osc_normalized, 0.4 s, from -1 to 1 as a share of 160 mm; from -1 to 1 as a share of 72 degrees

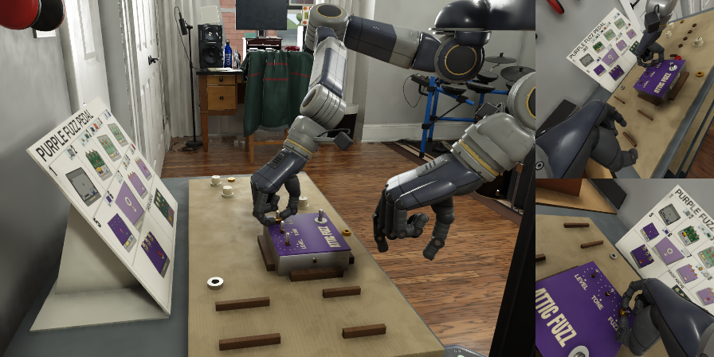R 526 -25 55, -3 -1 -100, 95 32 -3, 4, tips 17 32 106, 23 60 108, 7 43 72, -10 40 64, -21 39 57. L 397 226 131, 2 -1 -100, -91 42 -2, 28, tips 15 -17 124, 15 -76 125, 6 -43 74, -10 -40 66, -21 -39 59. Base. Camera 669 680 405, -17 -93 -34, -99 17 1

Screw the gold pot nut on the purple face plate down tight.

[-0.006, 0.000, 0.001, -0.004, -0.003, -0.368, 1.00, 0.009, 0.021, -0.016, 0.005, -0.023, -0.020, -0.002, 0.001, -0.017, 0.001, -0.001, -0.024, 0.000, 0.006, -0.014, 0.000, 0.000, 0.000, 0.000, 0.000, 0.000, 0.43, 0.000, 0.000, 0.000, 0.000, 0.000, 0.000, 0.000, 0.000, 0.000, 0.000, 0.000, 0.000, 0.000, 0.000, 0.000, 0.000, 0.000, 0.000]
